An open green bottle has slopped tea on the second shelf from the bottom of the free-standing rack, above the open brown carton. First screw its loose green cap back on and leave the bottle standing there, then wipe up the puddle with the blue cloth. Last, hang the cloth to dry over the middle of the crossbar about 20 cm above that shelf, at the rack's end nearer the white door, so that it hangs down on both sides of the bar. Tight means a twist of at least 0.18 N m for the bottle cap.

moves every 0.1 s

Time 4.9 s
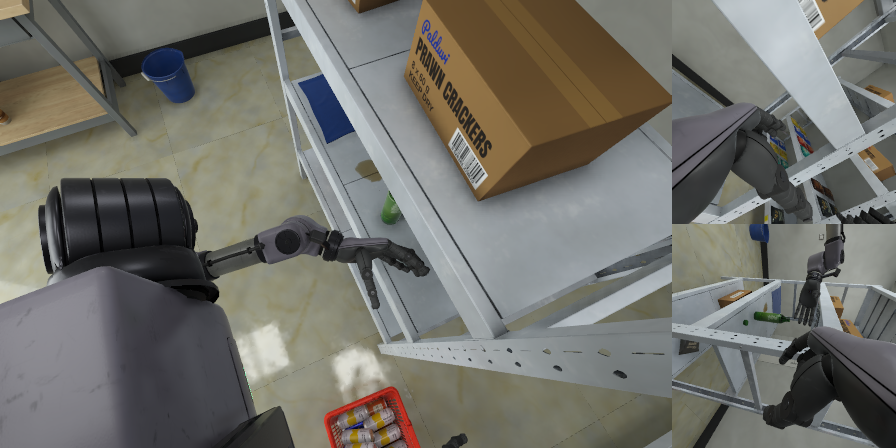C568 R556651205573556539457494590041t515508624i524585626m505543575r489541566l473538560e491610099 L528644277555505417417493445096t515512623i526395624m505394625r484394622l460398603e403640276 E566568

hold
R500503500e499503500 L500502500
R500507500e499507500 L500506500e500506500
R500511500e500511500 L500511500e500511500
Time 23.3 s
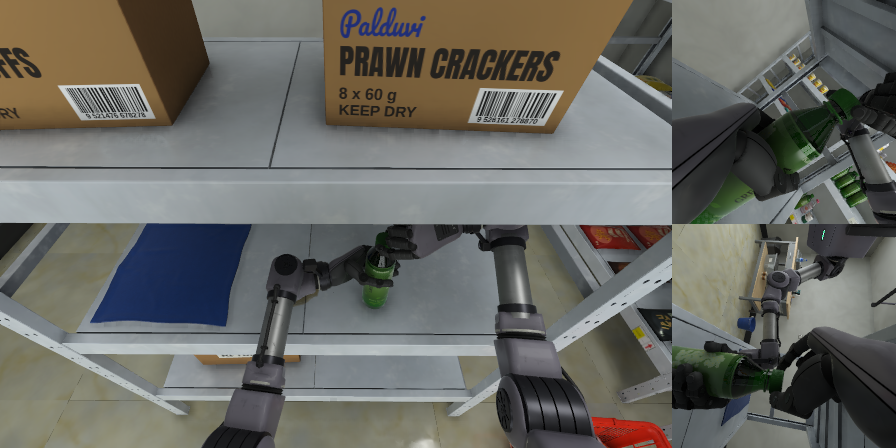C548 R522612342428552547439485422014t515526624i522566625m505545563r488543556l472540551e568619271 L528639340591500458458500409025t515479623i522436624m505443625r488436621l464415610e463633258 E500548

hold
R500501500
hold
R500501500500501500500 L500500500
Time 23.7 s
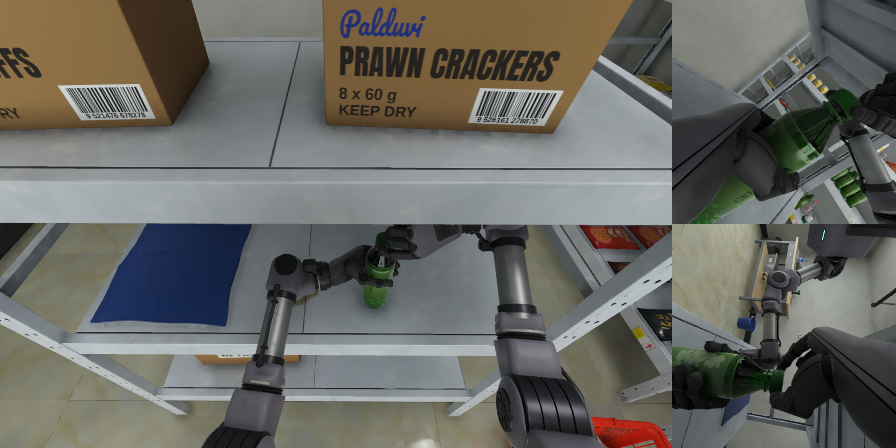C548 R522612342429552547439485422014t515526624i522566625m505545563r488543556l472540551e568619270 L528639340591500458458500409025t515479623i522436624m505443625r488436621l464415610e463633258 E500548

R499501499500507500500
R498501498500516500500
R498501497501524500500
R497501496501530500500t504519495i498483495
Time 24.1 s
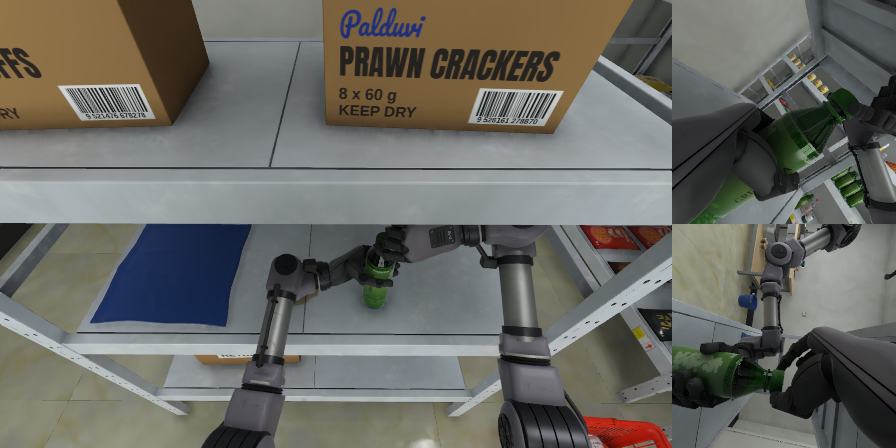C548 R522612342444552564420486441014t514526624i522566625m505545563r488543556l472540551e569627264 L528639340591500458458500409024t515479623i522436624m505443625r488436621l464415610e463633258 E500548

R496501496501533500500
R495501497501533501500t504518495
R495501498501532501500t504517495i498484495
R495501498502532501500t504516496i499486495
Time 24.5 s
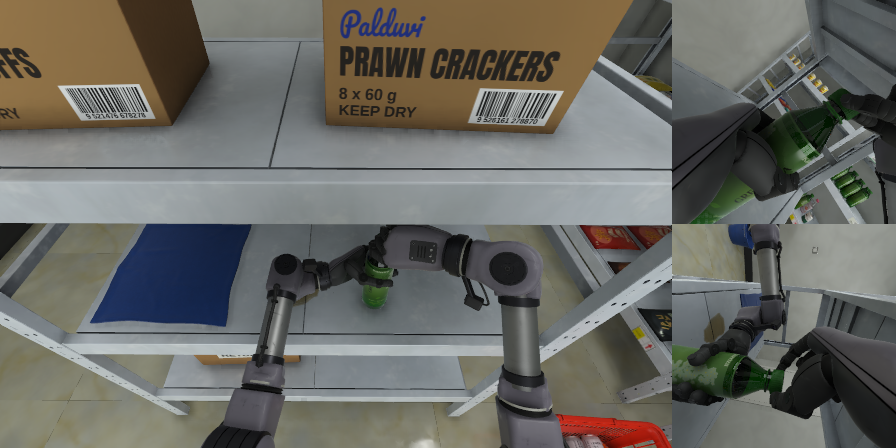C548 R522612342480551584402486485015t515526624i522566625m505545563r488543556l472540551e568639252 L528639340591500458458500409024t515479623i522436624m505443625r488436621l464415610e463633258 E500548

R495501498502533501500t504513497i499489497
R495501499501532501500t504514496i499488496 Lt501469491i499517495r500506497l500501500
R496500500501528501500t504519495i498484495
R497500500501521500500
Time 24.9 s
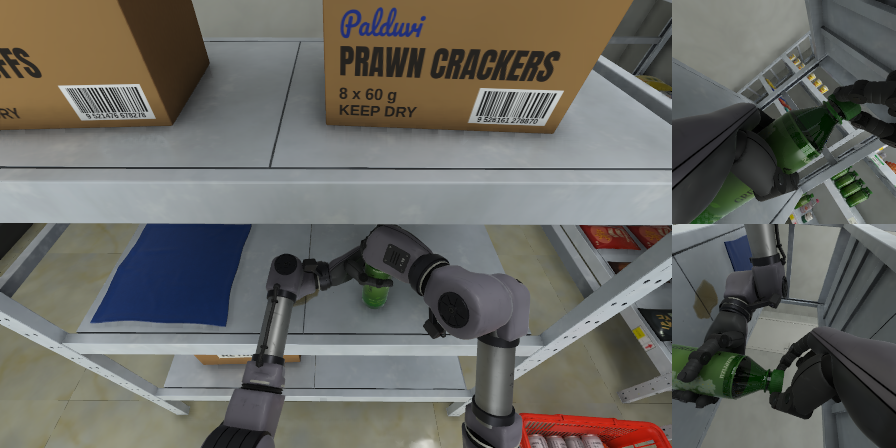C548 R521612342517549585405485527015t515525624i522566625m505545563r488543556l472540551e554646244 L528638340591500458458500409024t514479623i522436624m505444625r488437620l464416610e463633258 E500548

R499500499501512500500t504524492i498479492
hold
Rt504523493i498480493
hold
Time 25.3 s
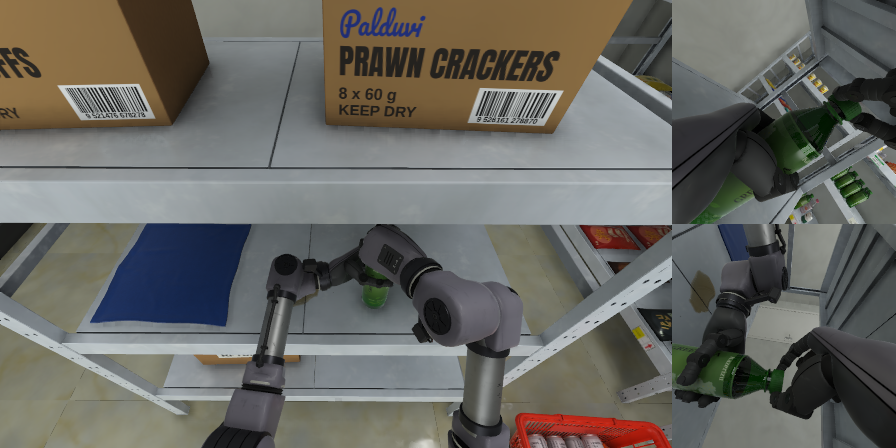C548 R522612342522549584407485533014t514526624i522566625m505545563r488543556l472540551e548647242 L528638340591500458458500409024t514479623i522436624m505444625r488437620l464416610e463633258 E500548

Rt504517495i499485495
Rt501506499i499495499
R500500500501498500500t500499500i500501500
R501501500503492499500
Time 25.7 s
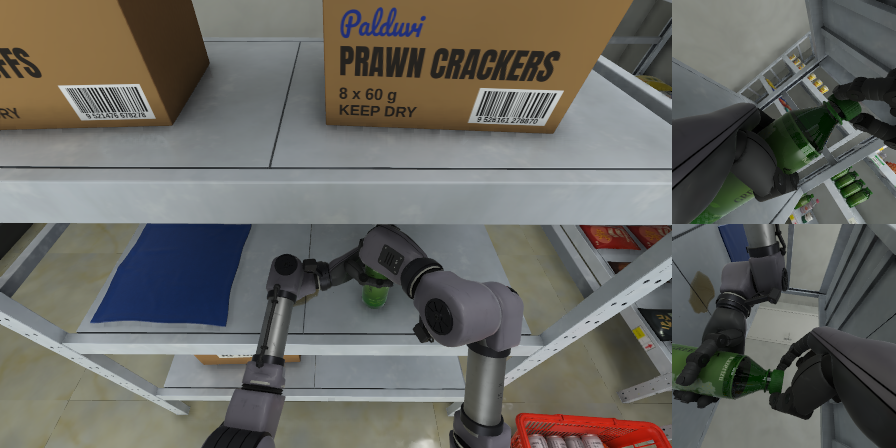C548 R521612342520548586406485531017t514524624i522567625m505545563r488543556l472540551e549647242 L528638340591500458458500409024t514479623i522436624m505444625r488437620l464416610e463633258 E500548

R502502499506485498500i500501500
R504502498510475499500t500500499
R505503498513467501500t500498500i500502500
R507503500515464503500t501494500i501506500m500499503r500499503l500499502
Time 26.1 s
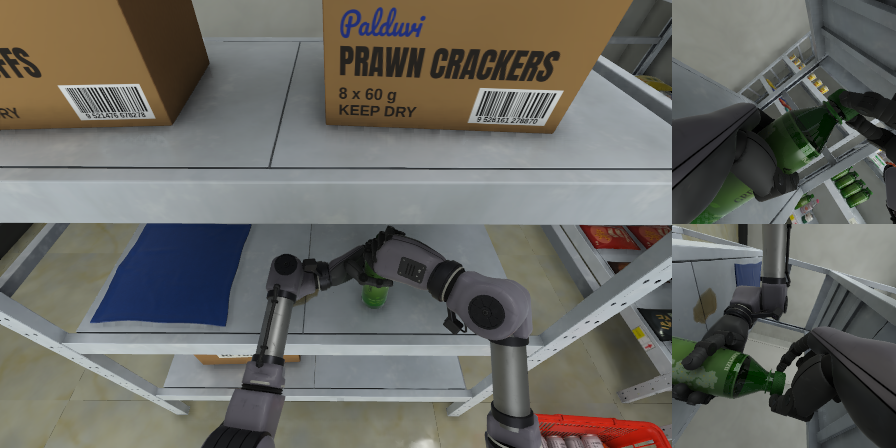C548 R522613341484534593402484489020t514522624i522569625m505545563r488543556l472540551e564647241 L528638340591500458458500409024t514479623i522436624m505444625r488437620l464416610e463633258 E500548

R507503502515464505500t501492500i501507500m500499506r500499505l500499504
R506502503513464506500t501495500m500500506r500499505l500499504 Lt503470492i499516495r500505498l500501500
R506501504511463506500t500499500m500500506r500499505l500499505
R505500505506463504500m500500505r500499505l500499504
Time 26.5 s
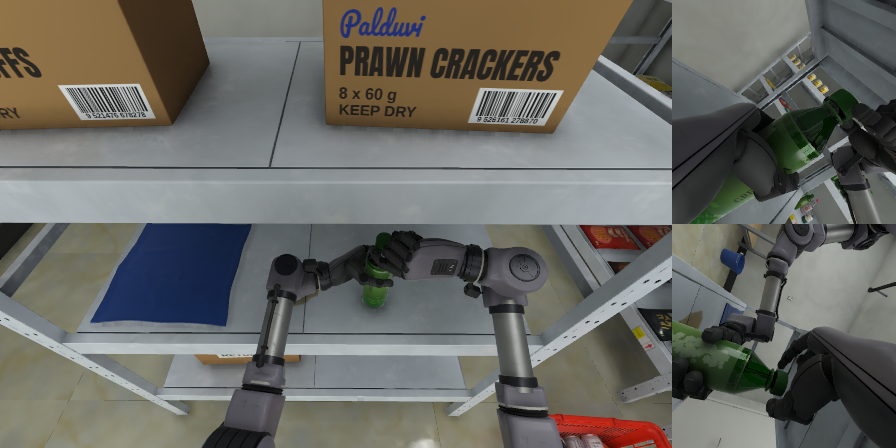C548 R523613341435515574424483437028t515516624i523576625m505544571r489541563l473539557e570640249 L529639340591500458458500409024t515479623i522436624m505444625r488436620l464417610e463633258 E500548

R504500506502464502500m500499504r500499504l500499503
R502499505500470500500l500499502
R500498503500476500500
R500499501500486499500m500500501
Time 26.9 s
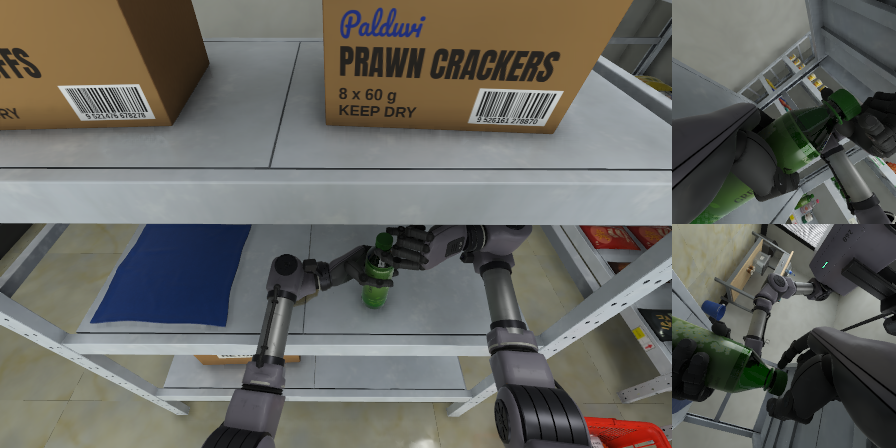C548 R523613342410513543456483412027t515517624i523576625m505543574r489540566l473537559e568623268 L529639340591500458458500409024t515479623i522436624m505444625r488437620l464417610e463634257 E500548

hold
hold
Rt500501500i500499500
R499500500499502500500t500505500i500496500
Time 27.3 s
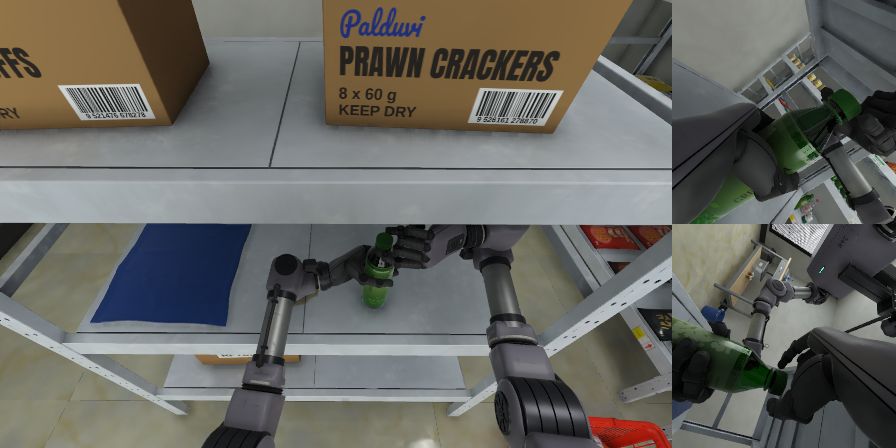C548 R523613342410514542457483412026t515517624i523575625m505543574r489540566l473537559e567620270 L528639340591500458458500409024t515479623i522436624m505444625r488437620l464417610e463633258 E500548

Rt500508500i499492500
R500500499500502500500t500504500i500496500
R500499499500502500500t500503500i500495500
R499500499500504500500t500503500i500496500
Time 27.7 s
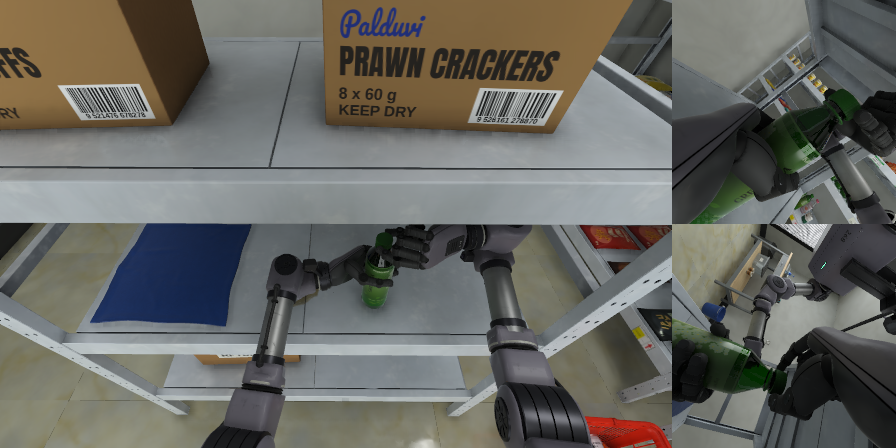C548 R523613342412514545453483413018t515523624i522568626m505543574r489540566l473537559e567622268 L528639340591500458458500409024t515479623i522436624m505444625r488437620l464417610e463633258 E500548

R499501499500511500500t500504500
R498501497500519500500t500509498i499492498m500500499l500500499
R497501496500527500500t502523493i498478492m500500497r500500497l500500498
R496501495500532500500t504533487i497468485l500500497
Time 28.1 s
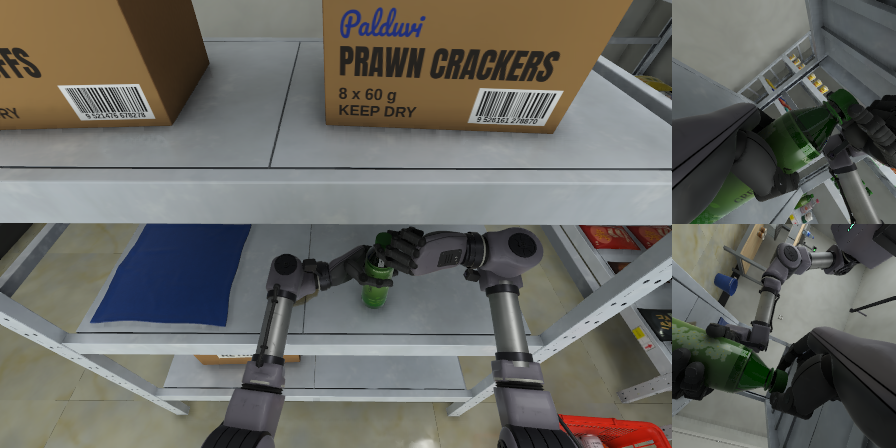C548 R522613342430515570428483433013t514526624i522566625m505543572r489540564l473537558e569634257 L528639340591500458458500409024t515479623i522436624m505444625r488437620l464417610e463633258 E500548

R495500495501534501500t504530489i498471487m500500497r500500497
R495500496501533501500i498470487m500500497r500500497l500500498
R494500497501534501500t505525492i498474490m500500497l500500498
R494500498501534500500t504520494i498479492m500500497r500500497l500500498
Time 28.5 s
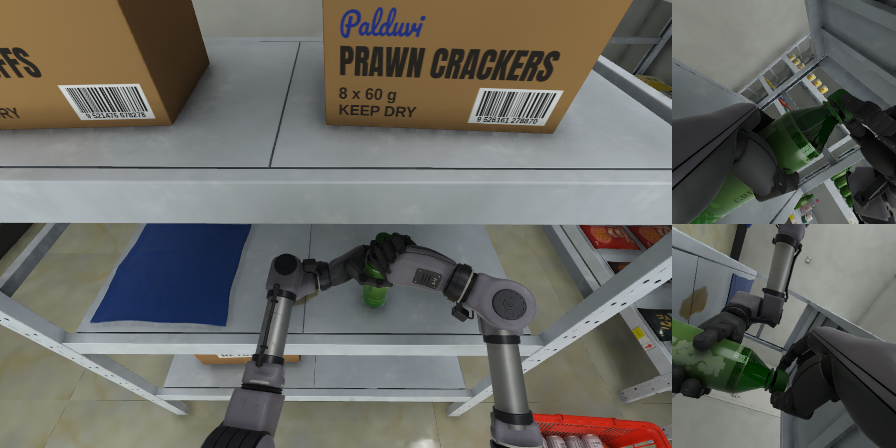C548 R522613341473515595405483475013t514526624i522566625m505543569r489540561l473537555e567648239 L528638340591500458458500409024t515479623i522436624m505444625r488437620l464417610e463633258 E500548

R493500498501535500500t504517495i499483494m500500497r500501497l500500498
R494500499501534500500t503513497i499486496m500500497l500501498 Lt502470492i499515496m500513493r500505498
R495499500500529500500t502509498i499491498m500500497r500501497l500501498
R496499500500523500500t503513497i499488496m500500497r500501498l500501498
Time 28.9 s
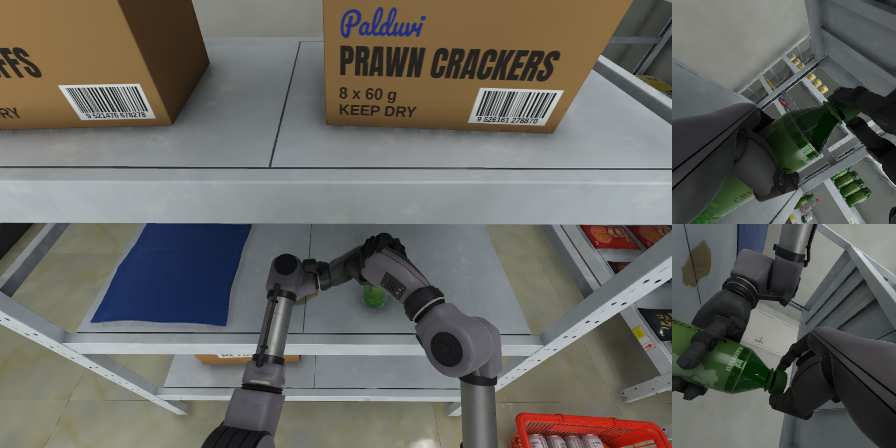C548 R521613341519514597404483521015t515525624i522566625m505543565r488542557l473538552e551653228 L528638340591500458458500409024t515479623i522436624m505444625r488437620l464417610e463633258 E500548

R498499500500513500500t503516496i499485495m500501498
R499500500500504500500t502518495i499483494r500501499l500501499
Rt502521494i498481493m500501499l500501499
Rt502522494i498480493l500501499
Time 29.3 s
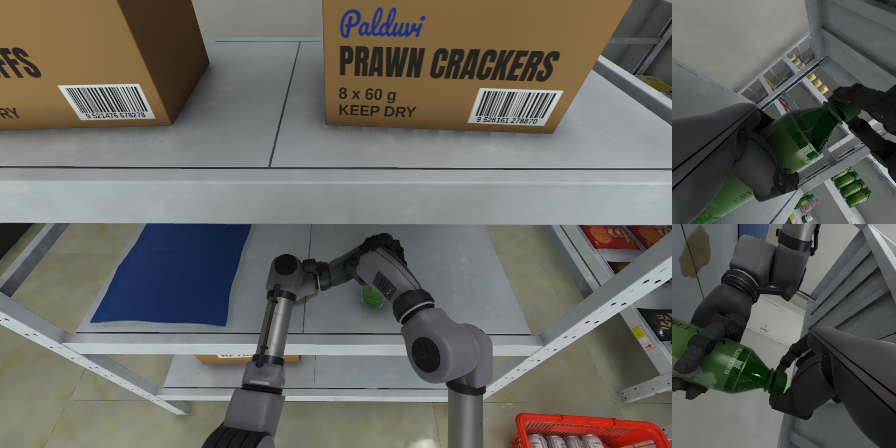C548 R521613341526514596406483528015t515525624i522565625m505545563r488543556l472539551e543654225 L528638340591500458458500409024t515479623i522436624m505444624r488437620l464417610e463633258 E500548

Rt502517496i499485495
Rt501506499i500495499
R501500500500497500500t500499500i500501500m500500501l500499501
R502500500500489500500
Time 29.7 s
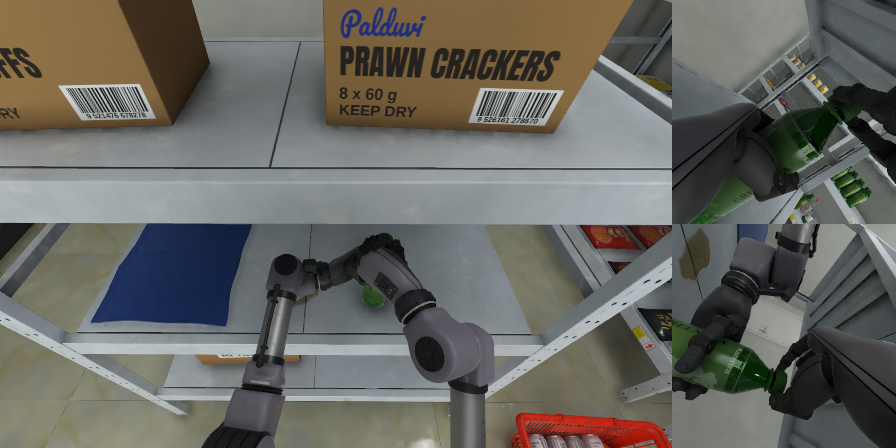C548 R521613341522514597405483524017t515523624i522567625m505545563r488543556l472539551e545654226 L528638340591500458458500409024t515479623i522436624m505444625r488437620l464417610e463633258 E500548

R504500500500480500500t500499500
R506501500500471499500t500499500i500501500
R507501501500465499500t500497500i500503500
R507501503500460500500t501494500i501507500m500499503r500499503l500500502
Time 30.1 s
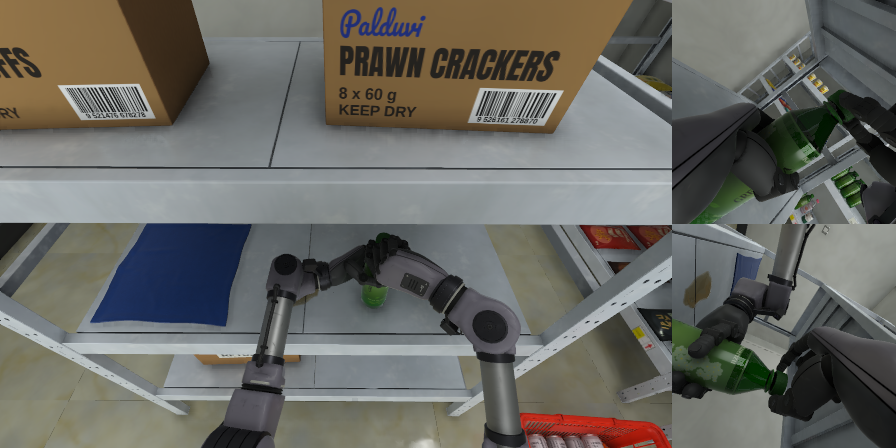C548 R522613341478514596403484480021t514521624i522569625m505545564r488543556l473539552e562651233 L528639340591500458458500409024t515479623i522436624m505444624r488437620l464417610e463633258 E500548

R508500504500457501500t501494500i501507500m500499506r500499505l500499505
R507499505500457501500t500497500m500500506r500499506
R506499506500458500500m500500506r500499506l500499505
R504500506500461500500m500500505r500499505
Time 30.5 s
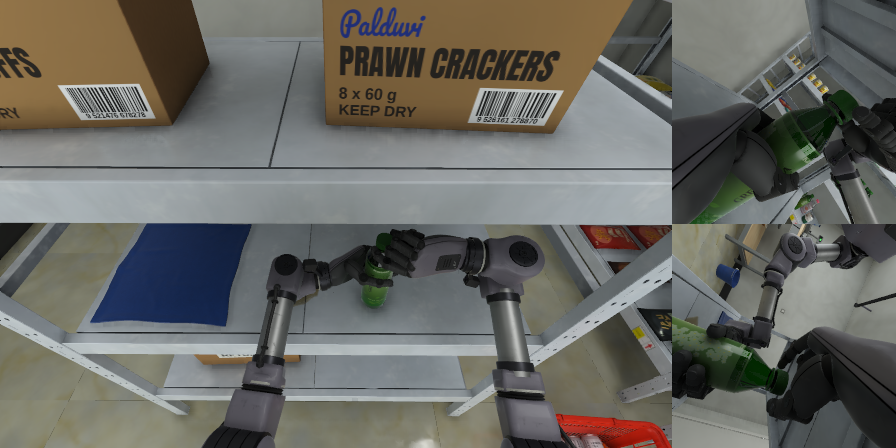C548 R523613342425513565434483427028t515517624i523575625m505544572r489541563l473538558e569637254 L528639340591500458458500409024t515479623i522436624m505444624r488437620l464417610e463633258 E500548

R503499505499467500500
R501499503499476499500r500499502l500500501
R500500501499488499500
hold
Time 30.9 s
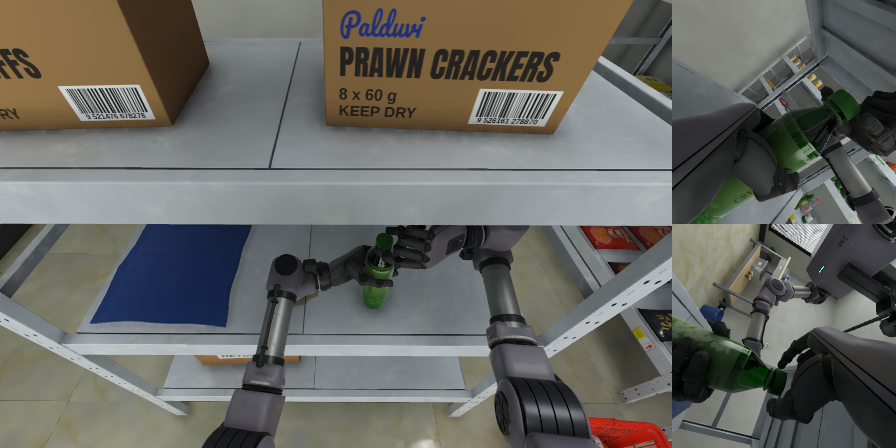C548 R523613342410513541457483411028t515517624i523575625m505544574r489540566l473537559e567621270 L528639340591500458458500409024t515479623i522436624m505444624r488437620l464417610e463634257 E500548

hold
hold
Rt500503500i500498500
R499500499500501500500t500507500i499494500
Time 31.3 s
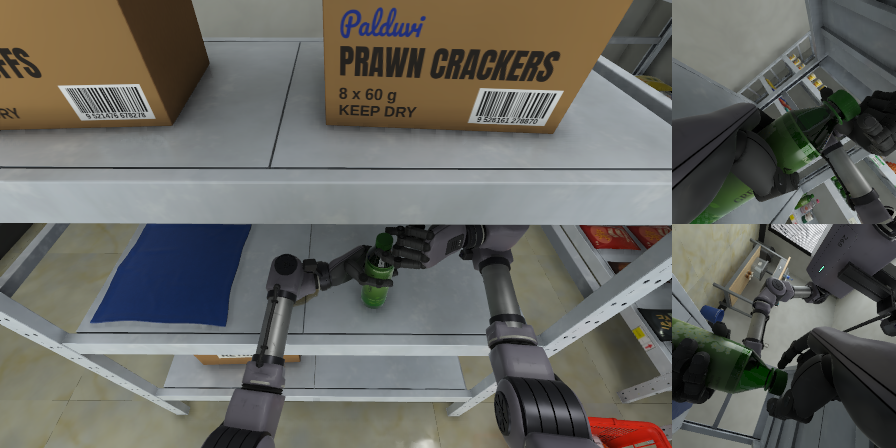C548 R523613342410514541457483412026t515518624i523574625m505544574r489540566l473537559e567620270 L528639340591500458458500409024t515479623i522436624m505444624r488437620l464417610e463633258 E500548

R499500499500502500500t500506500i499491500
R500500500500502500500t500504500i499496500
R500500500500502500500t500504500i499496500
R500500499500504500500t500504500
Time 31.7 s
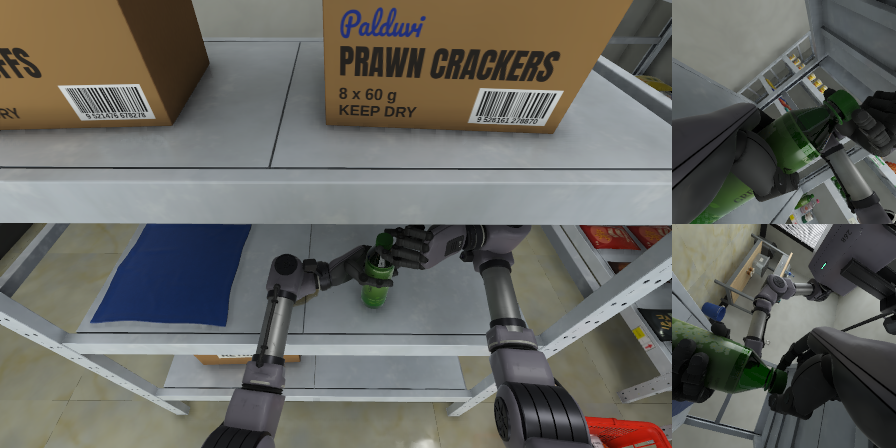C548 R523613342412514545454483413017t515523625i522568626m505544574r489540566l473537559e567622268 L528639340591500458458500409024t515479623i522436624m505444624r488437620l464417610e463633258 E500548

R499501498500511500500t501505499i500494499
R498501497500519500500t502520494i498481493m500500498r500501498l500500498
R497501496500526500500t504532488i498470486m500500497r500500497
R497501495500532500500t504530489i498472488m500500497r500500497l500500497
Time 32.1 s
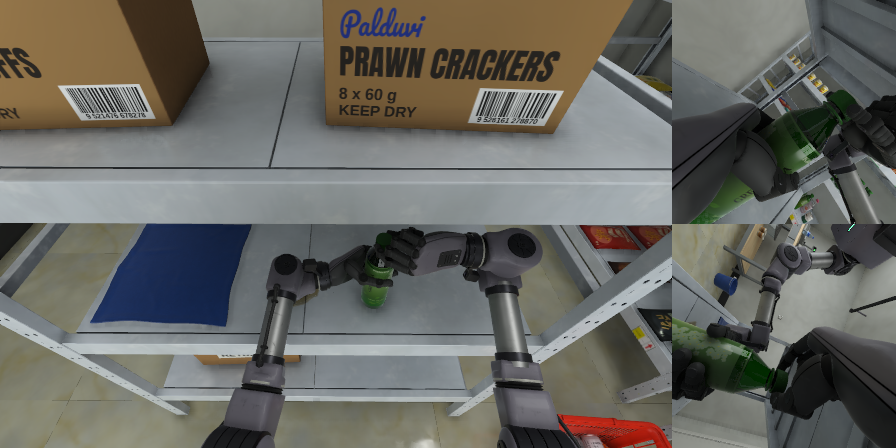C548 R522613342430515570428483432013t514526624i522565625m505544571r489540564l473537557e569634257 L528639340591500458458500409024t515479623i522436624m505444624r488437620l464417610e463633258 E500548

R496500495500534500500m500500497r500500497
R495500496501534501500t505528490m500500497r500500497l500500498
R494500497501534501500t504526491i498475490m500500497r500500497l500500498
R494500497501534500500t503519495i498482494m500500497r500500497l500500498
